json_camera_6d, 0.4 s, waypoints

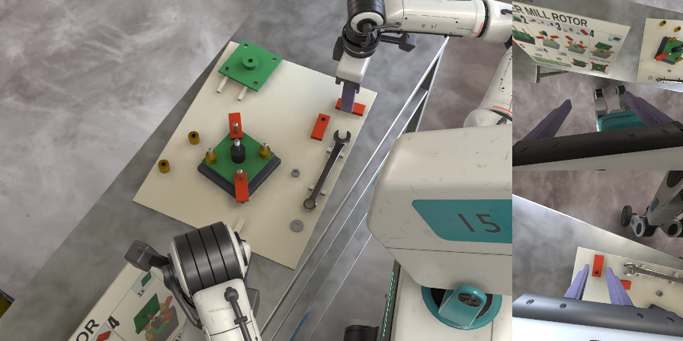R 194 -151 1420, 2 48 88, -35 82 -45, 40. L -39 210 885, 3 48 87, 23 -85 47, 128. Base. Camera 1221, -3 -49 -87
{"right": {"position": [0.194, -0.151, 1.420], "rotation": [0.936, 0.299, -0.186, -0.351, 0.823, -0.447], "gripper": 0.040}, "left": {"position": [-0.039, 0.210, 0.885], "rotation": [-0.973, -0.188, 0.136, 0.231, -0.854, 0.466], "gripper": 0.128}, "base": [0.000, 0.000, 0.000]}

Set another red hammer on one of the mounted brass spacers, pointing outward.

{"right": {"position": [0.194, -0.148, 1.425], "rotation": [0.937, 0.296, -0.187, -0.350, 0.824, -0.445], "gripper": 0.040}, "left": {"position": [-0.039, 0.210, 0.885], "rotation": [-0.973, -0.188, 0.136, 0.231, -0.854, 0.466], "gripper": 0.128}, "base": [0.000, 0.000, 0.000]}
